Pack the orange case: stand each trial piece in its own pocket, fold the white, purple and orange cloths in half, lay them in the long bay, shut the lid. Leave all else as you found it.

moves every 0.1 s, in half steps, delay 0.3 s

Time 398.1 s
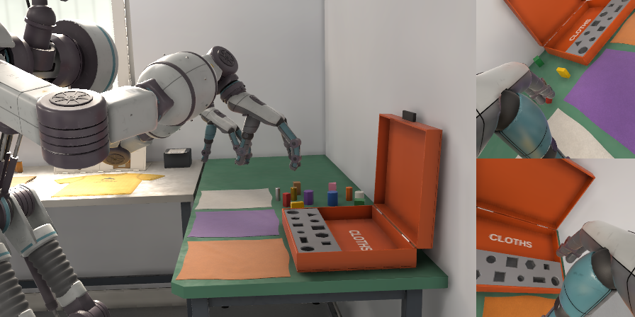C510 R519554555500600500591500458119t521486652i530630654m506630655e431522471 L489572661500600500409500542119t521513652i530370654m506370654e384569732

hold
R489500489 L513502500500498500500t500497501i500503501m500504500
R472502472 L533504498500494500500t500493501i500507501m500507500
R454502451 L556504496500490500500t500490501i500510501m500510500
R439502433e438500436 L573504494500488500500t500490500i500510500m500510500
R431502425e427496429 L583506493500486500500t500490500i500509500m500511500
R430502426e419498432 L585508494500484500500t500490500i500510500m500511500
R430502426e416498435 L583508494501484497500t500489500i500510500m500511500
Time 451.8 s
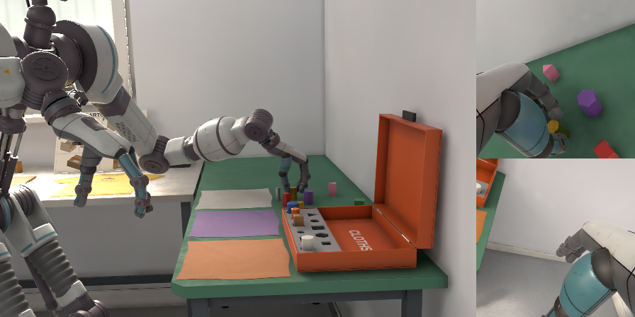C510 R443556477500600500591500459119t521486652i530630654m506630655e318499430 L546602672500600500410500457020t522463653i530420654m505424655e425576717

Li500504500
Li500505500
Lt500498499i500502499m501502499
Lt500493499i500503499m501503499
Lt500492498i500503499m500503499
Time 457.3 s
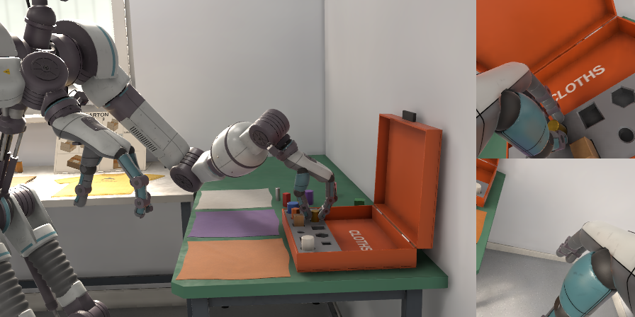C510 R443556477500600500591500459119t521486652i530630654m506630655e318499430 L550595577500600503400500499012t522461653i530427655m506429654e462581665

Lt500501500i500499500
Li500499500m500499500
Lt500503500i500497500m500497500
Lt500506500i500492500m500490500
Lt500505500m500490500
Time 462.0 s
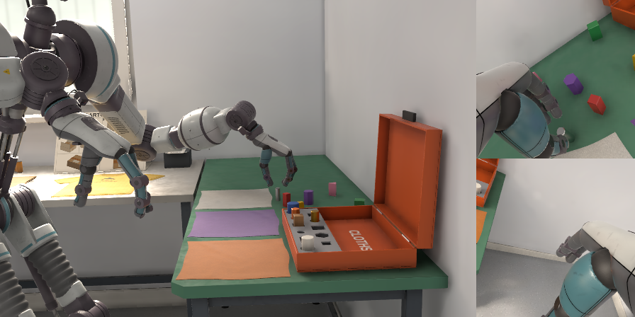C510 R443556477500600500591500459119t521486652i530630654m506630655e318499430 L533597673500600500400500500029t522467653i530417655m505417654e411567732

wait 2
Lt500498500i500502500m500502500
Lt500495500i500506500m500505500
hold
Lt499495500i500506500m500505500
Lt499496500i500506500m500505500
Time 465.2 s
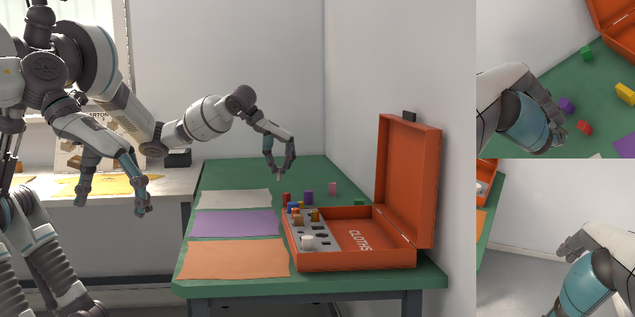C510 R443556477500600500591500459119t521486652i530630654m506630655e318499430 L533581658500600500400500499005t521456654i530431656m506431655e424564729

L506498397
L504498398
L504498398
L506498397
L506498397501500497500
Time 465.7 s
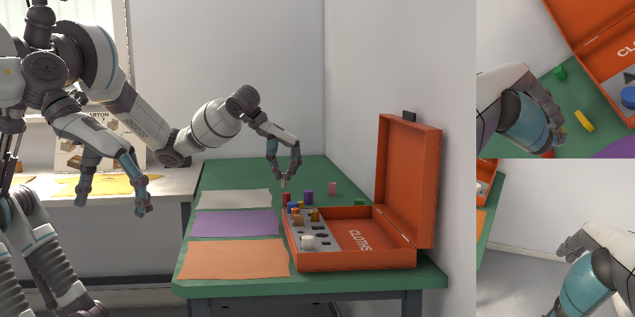C510 R443556477500600500591500459119t521486652i530630654m506630655e319499430 L535581631500600501400500499005t521456654i530431656m506431654e441571713

L504496396
L504496398
L504498398
L506498397e539506411
L504498398e537502411
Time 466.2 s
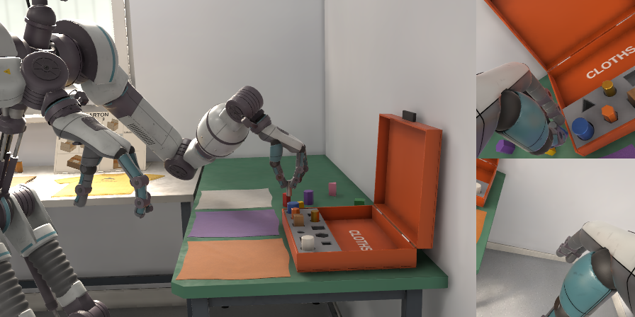C510 R443556477500600500591500459119t521486652i530630654m506630655e319499430 L536580603501600502400501499005t521456654i530431656m506431654e454577690

L504498398e533500411
L504498398
L505500400
L504516409502500499500
L504534426
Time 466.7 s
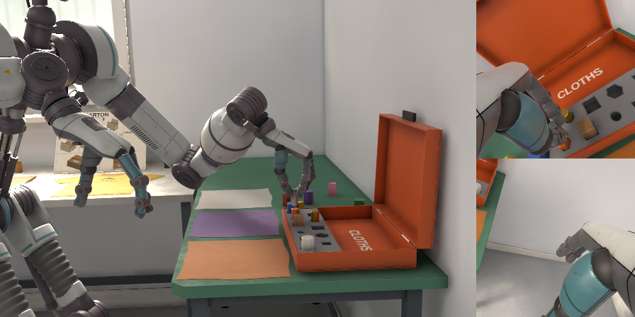C510 R443556477500600500591500459119t521486652i530630654m506630655e318499430 L537580576501600502400501499005t521456654i530431656m506431654e464579666

L503542456
L500540487
L499526503
hold
hold
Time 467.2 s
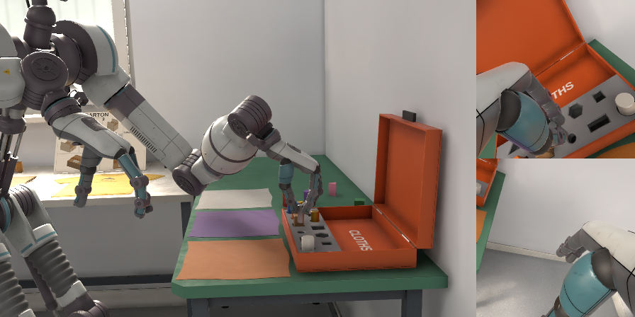C510 R443557477500600500591500459119t521486652i530630654m506630655e318499430 L538585555501600503400501499005t521456654i530431656m506431654e466580648

hold
L501506502497500497500
L499510503496500495500
L499512503
L500512500e499500509
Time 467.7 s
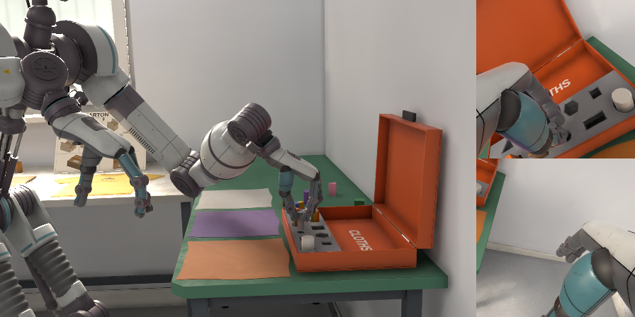C510 R443556477500600500591500459119t521486652i530630654m506630655e318499430 L538589555501600503400501499005t521456654i530431656m506431654e465581649

L500512500
L500512500
L500514500
L500512500
L500510500
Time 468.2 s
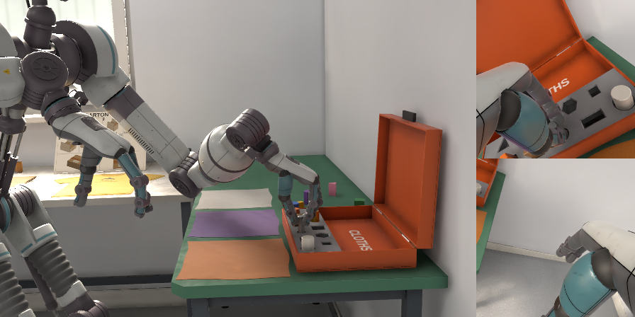C510 R443556477500600500591500459119t521486652i530630654m506630655e318499430 L538592555504600501400504499005t521456654i530431656m506431654e463582651

L500506500
L500504500
hold
hold
hold
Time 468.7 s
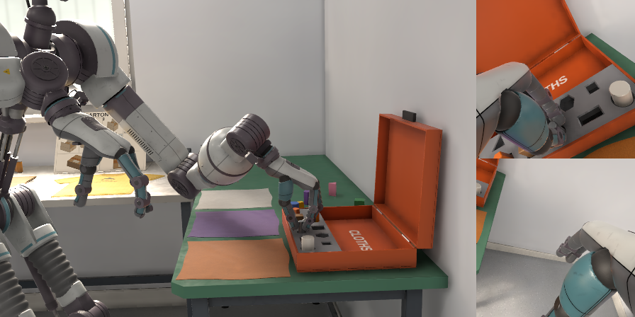C510 R443556477500600500591500459119t521486652i530630654m506630655e318499430 L538595555503600501400503499005t521456654i530431656m506431654e462583651

Lt501494498i500505498m500502499
Lt501500500i500501500m500501500
Lt500501500i500499500m500499500
hold
Lt500501500i500499500m500498500
Li500499500
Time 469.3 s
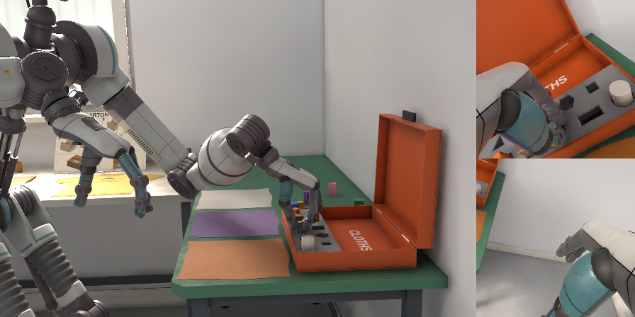C510 R443556477500600500591500459119t521486652i530630654m506630655e318499430 L538595555503600501400503499006t521457654i530431656m505431654e462583651

Lt500504500i500494500m500494500
Lt500507499i499489499m500491499
Li500491499m500492500
Lt500503499i500496499
Lt501500500
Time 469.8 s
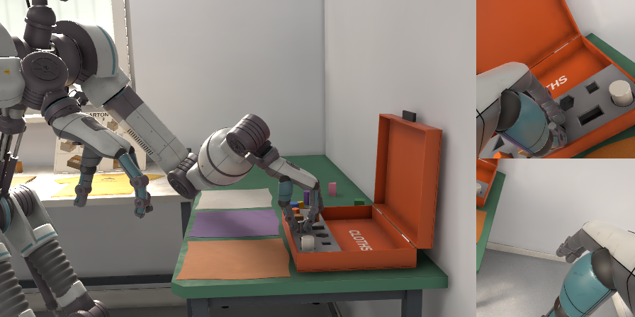C510 R443556477500600500591500459119t521486652i530630654m506630655e318499430 L538595555504600501400504499011t521460654i530428656m505428655e462583651

hold
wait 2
L500476500t500504500i500496500m500496500
L499450503
L499436515500506500500
L501442532500512500500
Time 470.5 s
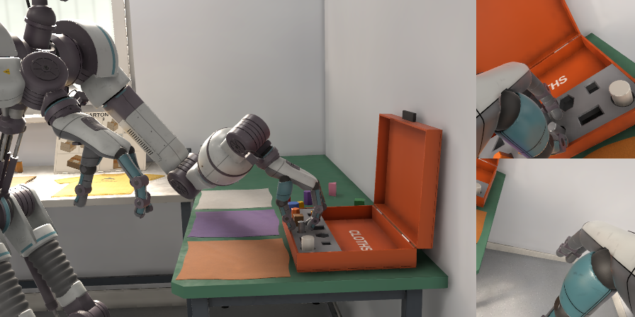C510 R443556477500600500591500459119t521486652i530630654m506630655e318499430 L538595555503600501400503499024t522464653i530420654m505420655e462583651

L504462544501522502500e513482557
L503484548499532503500
L503498554499536503500
L502500561501538502500
L502498563501538502500
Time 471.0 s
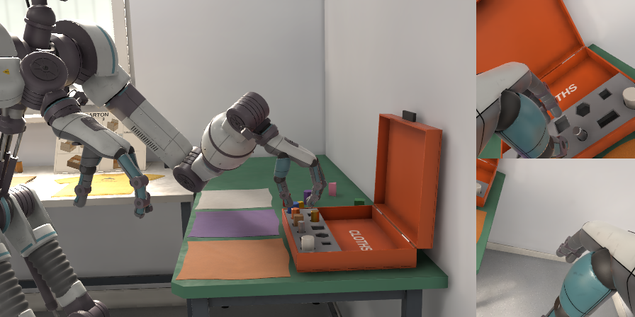C510 R443556477500600500591500459119t521486652i530630654m506630655e318499430 L538581563503600500401503515032t521468653i530416654m505416655e466579661

L502500563499536503500
L502500563499536503500
L503502565499536503500
L504500563499538503500
L503502561499538503500
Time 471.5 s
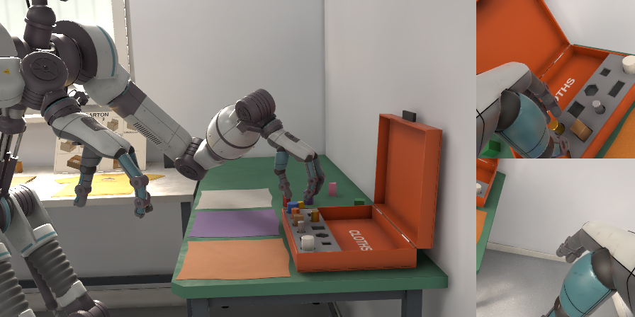C510 R443556477500600500591500459119t521486652i530630654m506630655e318499430 L539581578502600500410502544032t521468653i530416654m505416655e464575679

L505500558499536503500
L505504558500536504500
L506502566499536503500
L507502574499536503500
L508502578499536503500
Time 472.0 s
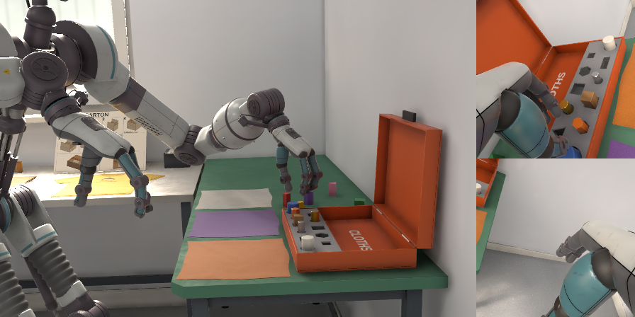C510 R443556477500600500591500459119t521486652i530630654m506630655e318499430 L540581594501600500430501571032t522468653i530416654m505416655e461566699

L509504576498536501500
L508506572500538500500
L508506567501536502500
L507516559501532502500
L507528548501526502500
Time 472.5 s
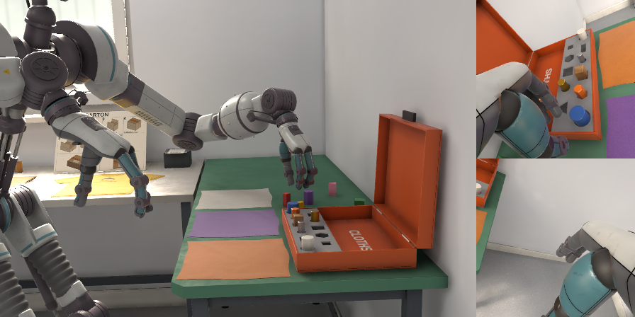C510 R443556477500600500591500459119t521486652i530630654m506630655e318499430 L542582613501600500458501591032t522468653i530416654m505416655e457556715

L505536530501516502500
L504536516
L500524504
hold
L500500500
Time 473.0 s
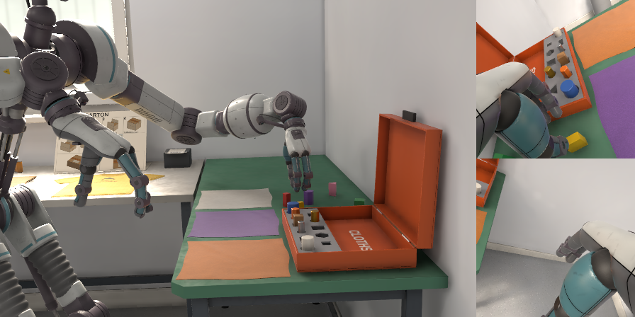C510 R443556477500600500591500459119t521486652i530630654m506630655e318499430 L543589625500600500480500598032t522468653i530416654m505416655e455552720

hold
L500504500
L500514500
L500528500
L500542500
L500550500
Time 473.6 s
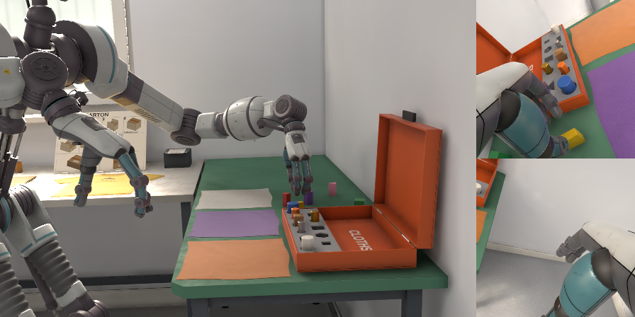C510 R443556477500600500591500459119t521486652i530630654m506630655e318499430 L543590625500600500479500598032t522468653i530416654m505416655e455552720

L501542502
L501528502
hold
L497504499
hold
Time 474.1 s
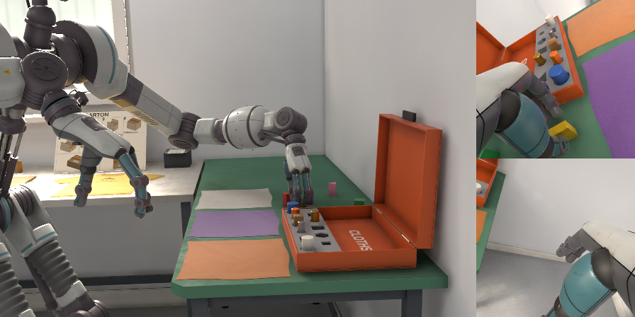C510 R443556477500600500591500459119t521486652i530630654m506630655e318499430 L543600626500600500479500598032t522468653i530416654m505416655e453556719

hold
Lt500498500i500501500m500502500
Lt500495500i500504500m500505500
Lt500495500i500504500m500505500
Lt500496500i500504500m500505500
Lt500497500i500504500m500505500
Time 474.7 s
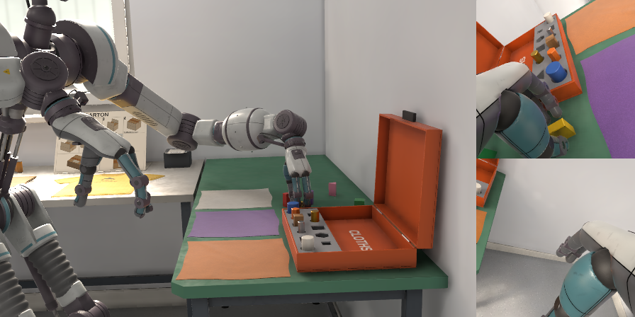C510 R443556477500600500591500459119t521486652i530630654m506630655e318499430 L543602626500600500479500598031t522468653i530416654m505416655e453556719

Lt500497500i500504500m500505500
Lt500496500i500505500m500506500
Li500505500m500506500
Lt499496500i500505500m500506500
Lt499501500i500505500m501500499
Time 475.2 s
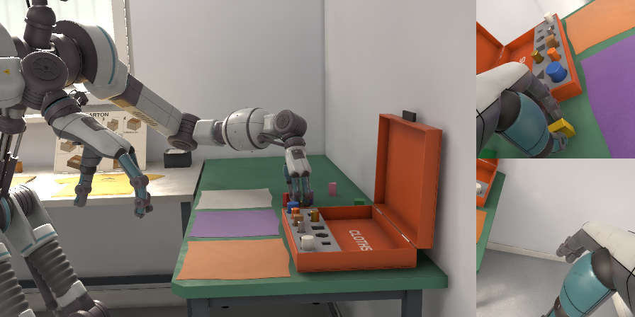C510 R443556477500600500591500459119t521486652i530630654m506630655e318499430 L543602626500600500479500598018t522462653i530423655m505425655e453556719

Lt500498499i500501499m501502499
Lt500493498i500502499m500503499
Lt501489497i500504498m500504499
Lt501489497i500506498m500504498
hold
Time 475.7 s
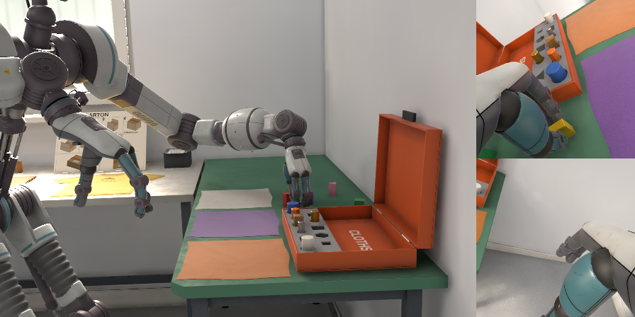C510 R443556477500600500591500459119t521486652i530630654m506630655e318499430 L543602626500600500479500598012t522461653i530428655m506429655e453556719

hold
L500474500i499506498m500504498
L500446500
L500418494
L499412485500498500500
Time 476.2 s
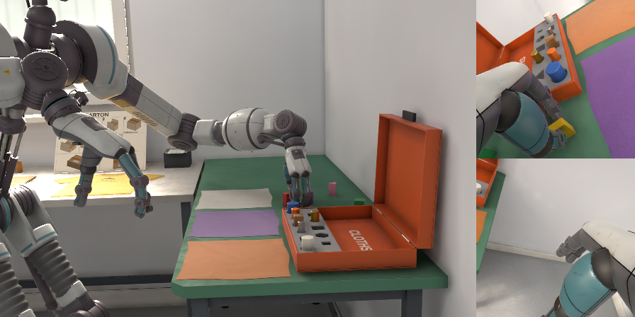C510 R443556477500600500591500459119t521486652i530630654m506630655e318499430 L543602626500600500479500598009t522459653i530428654m506430655e453556719

L499428468500488500500
L500460453498478501500
L500484436500470500500
L497494424500464500500
L496498416500462500500
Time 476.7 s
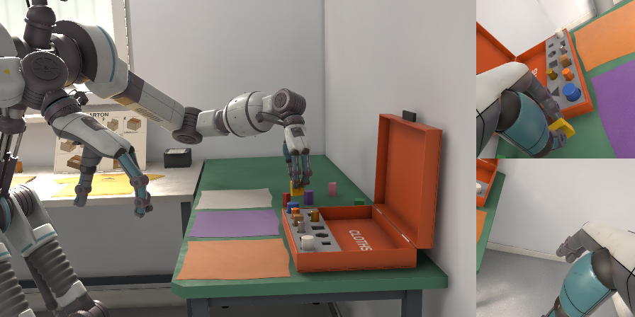C510 R443556477500600500591500459119t521486652i530630654m506630655e318499430 L543583622500600500476500597009t522459653i530428654m505430654e457551720

L497498412499464498500
L497496412499464498500
L495498412499462498500
L496498414501462497500
L497498413501464497500
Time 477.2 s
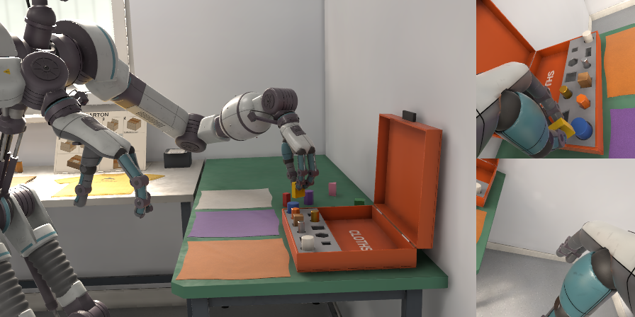C510 R443556477500600500591500459119t521486652i530630654m506630655e318499430 L542581600500600500444500583009t522459653i530428654m505430654e462560705

L497498412501464497500
L495498412499462498500
L495498412500462500500
L495500412502464499500
L497498412504464499500
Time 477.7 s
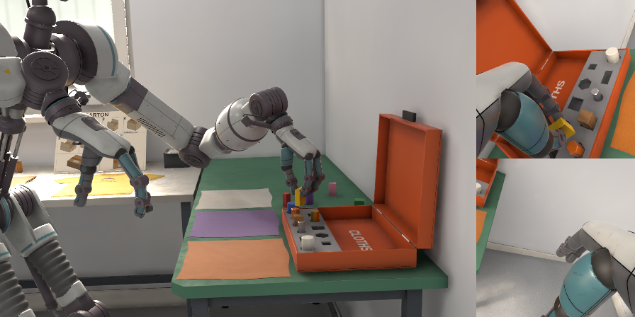C510 R443556477500600500591500459119t521486652i530630654m506630655e318499430 L541580580500600500422500562009t522459653i529428654m505430654e467568688

L497498412501462497500
L495498412501462497500
L494504417502464499500
L496520431502472499500
L498538449502480499500
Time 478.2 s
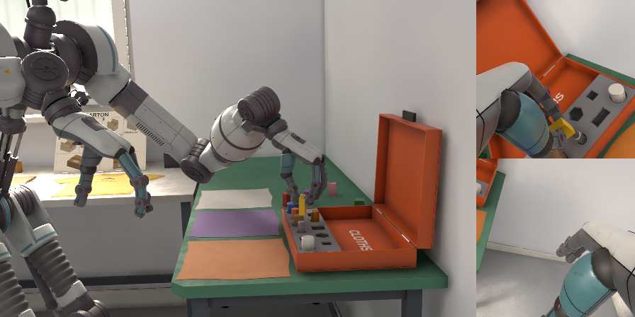C510 R443556477500600500591500459119t521486652i530630654m506630655e318499430 L540579556500600500405500531009t522459653i529428654m505430654e471574660

L499546475
L499542492501496497500
L498526501
L498510501500500500500
hold
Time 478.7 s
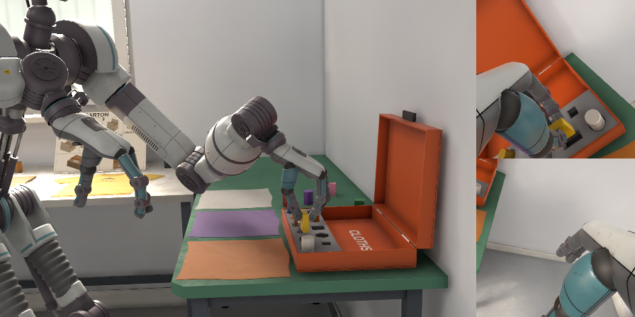C510 R443556477500600500591500459119t521486652i530630654m506630655e318499430 L539587541500600501400500509009t522459653i529428654m505430654e469578640

hold
L500506500500502500500
L501510502500504500500
L501512502500504500500
L500510500
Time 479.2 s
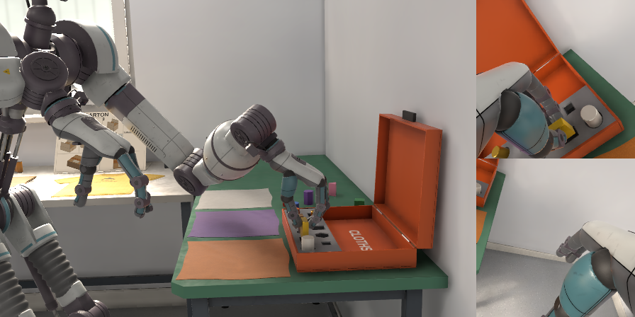C510 R443556477500600500591500459119t521486652i530630654m506630655e318499430 L539589541501600501400500509009t522459653i529428654m505430654e468578641

L499512498
L500512500
L500514500e500500506
L500512500
L500510500
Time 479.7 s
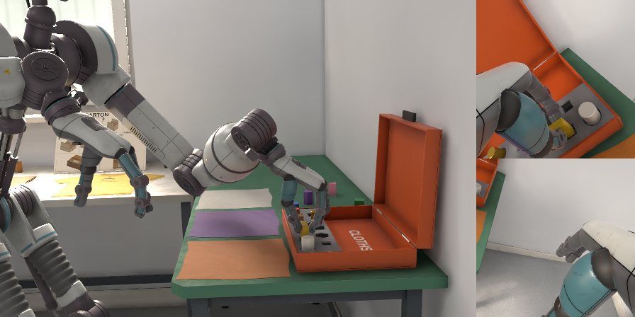C510 R443556477500600500591500459119t521486652i530630654m506630655e318499430 L539592541501600501401500511009t522459653i529428654m505430654e468579642

L500508500
hold
hold
Lt500492498i500505498m500502499
Lt500497500i500502500m500501500
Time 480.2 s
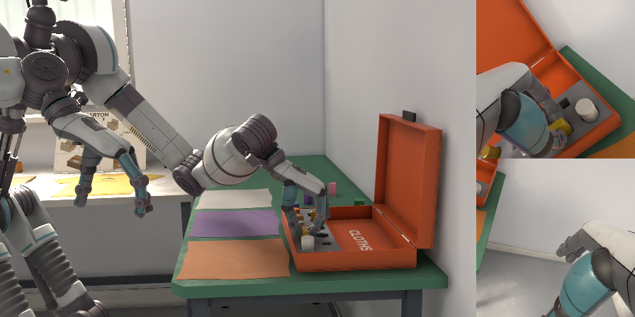C510 R443556477500600500591500459119t521486652i530630654m506630655e318499430 L539595541501600501401500511009t522459653i529428654m505430654e467579643

Lt500501500i500499500m500499500
hold
L500502500t500501500i500499500m500499500
Lt500501500i500499500m500499500
Lt500503500i500497500m500497500
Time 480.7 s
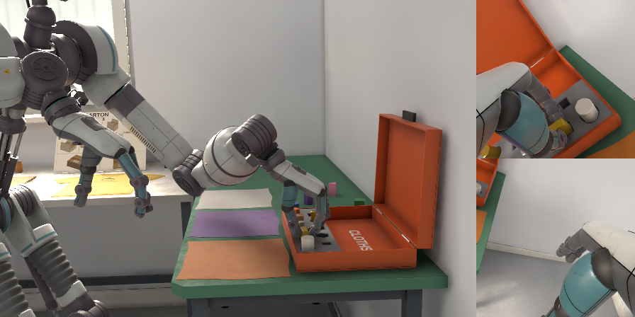C510 R443556477500600500591500459119t521486652i530630654m506630655e318499430 L539595541501600501401500511012t522460653i530427654m505429655e467579643

Lt500507500i500493500m500492500
Lt500506500m500491500
Lt500503500
Lt500499500i500498500
hold
Lt500499500
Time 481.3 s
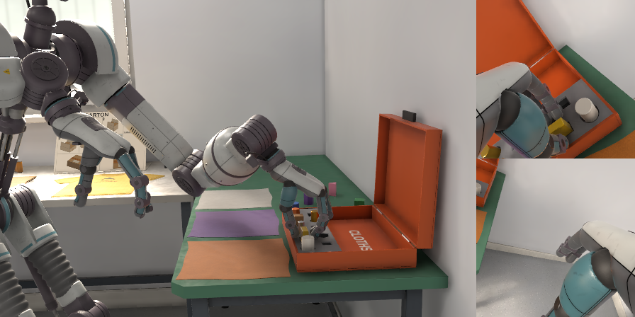C510 R443556477500600500591500459119t521486652i530630654m506630655e318499430 L539595541501600501401500511027t522467653i530419654m505420655e467579643

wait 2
L500474500t500503500i500497500m501496500
L501448504t500504500i500496500
L506434521500496500500i500497500
L513440546500492500500m500499500
L524462574500488500500e512488543
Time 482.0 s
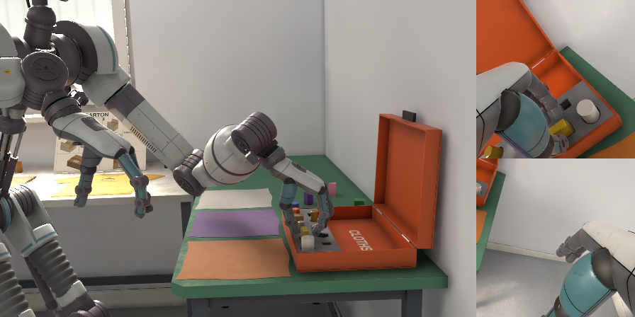C510 R443556477500600500591500459119t521486652i530630654m506630655e318499430 L539591541501600501401501511030t522467653i530417654m506417655e468579642

L529488594500484500500e503494559
L529502600501482502500e493500562
L529500600500482500500e493498560
L528500598500482500500e493498560
L528502598500482500500e492496559
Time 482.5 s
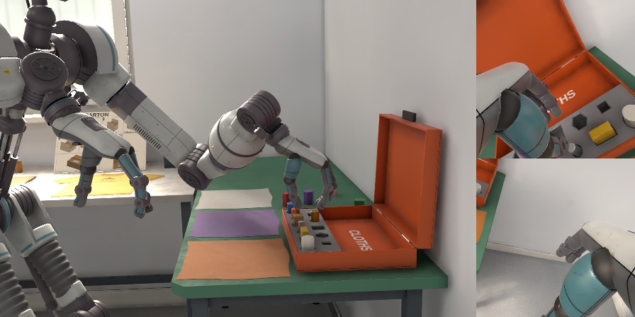C510 R443556477500600500591500459119t521486652i530630654m506630655e318499430 L544582558501600501400501501034t522469653i530415654m506415655e471576650

L529502600501482502500
L529500600503482501500
L529502600502482499500
L528502598500482500500
L528500598500482500500e491488555
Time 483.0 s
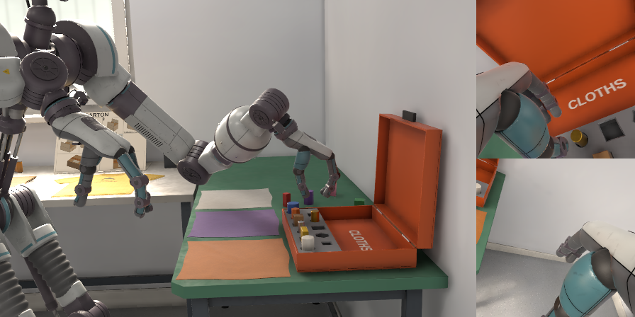C510 R443556477500600500591500459119t521486652i530630654m506630655e318499430 L552582584500600500401500484034t522469653i530415654m506415655e468576666

L529500600502482499500e491484555
L531500599502482499500e489486551
L528502598500482500500e487488545
L528502598500482500500e489486545
L529500600500482500500
